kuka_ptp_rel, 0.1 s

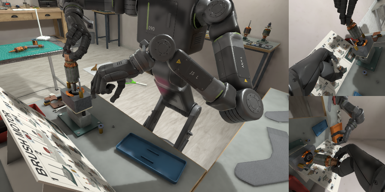R joints 88 53 -84 124 77 -42 -40, 443 -70 1101, 67 13 -73, -20 98 -1, 25, tips 15 25 125, 23 66 125, 6 65 125, -10 42 56, -22 42 51. L joints 30 37 -31 128 39 -71 19, 438 103 1018, 25 -17 -95, -78 55 -30, 25, tips 15 -19 124, 15 -75 126, 6 -43 74, -10 -40 66, -21 -39 60. Torso joints 358. Base. Camera 694 490 1303, -64 -56 -52, -69 72 6

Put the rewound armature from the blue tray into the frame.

R: PTP_REL {A1 -1.09, A2 0.16, A3 -0.39, A4 -0.05, A5 -1.15, A6 0.74, A7 -0.12}
R: GRIP(9.7)
L: GRIP(25.2)
